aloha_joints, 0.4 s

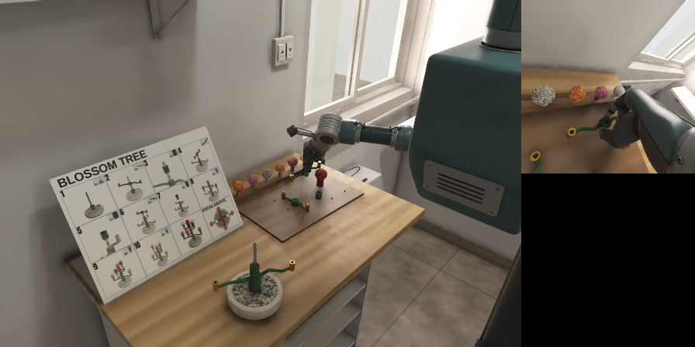R joints 26 38 -36 87 11 -71 77, 597 -286 64, 9 9 -99, 73 -68 1, 9, tips 15 29 124, 16 64 125, 6 44 67, -10 41 60, -21 40 55. Torso joints 816. Camera -97 619 703, 61 -61 -50, -70 -71 1
[0.453, 0.664, -0.636, 1.513, 0.186, -1.231, 1.352, 0.10, 0.015, 0.029, 0.124, 0.016, 0.064, 0.125, 0.006, 0.044, 0.067, -0.010, 0.041, 0.060, -0.021, 0.040, 0.055, 0.816]

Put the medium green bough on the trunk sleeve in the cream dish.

[0.443, 0.696, -0.699, 1.865, 0.241, -1.388, 1.252, 0.00, 0.015, 0.036, 0.123, 0.016, 0.057, 0.123, 0.006, 0.045, 0.065, -0.010, 0.042, 0.058, -0.022, 0.041, 0.052, 0.816]
